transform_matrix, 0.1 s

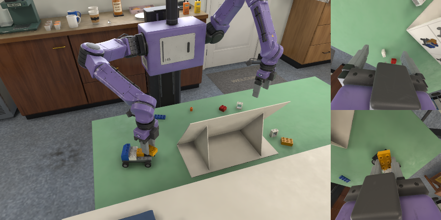R 574 -316 127, 0 0 -100, 61 -79 0, 31. L 450 319 161, 0 0 -100, 39 -92 0, 94. Base. Camera 1169 -444 787, -75 26 -62, 35 94 -3
right matrix: 0.792 0.610 0.004 0.574 0.610 -0.792 -0.002 -0.316 0.002 0.004 -1.000 0.127; gripper: 0.031
left matrix: 0.921 0.390 0.002 0.450 0.390 -0.921 0.002 0.319 0.003 -0.001 -1.000 0.161; gripper: 0.094
base: 0.000 0.000 0.000

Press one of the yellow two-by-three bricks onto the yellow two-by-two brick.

right matrix: 0.550 0.835 -0.004 0.537 0.835 -0.550 -0.003 -0.332 -0.005 -0.001 -1.000 0.127; gripper: 0.019
left matrix: 0.921 0.390 0.003 0.449 0.390 -0.921 0.003 0.320 0.004 -0.002 -1.000 0.162
base: 0.000 0.000 0.001
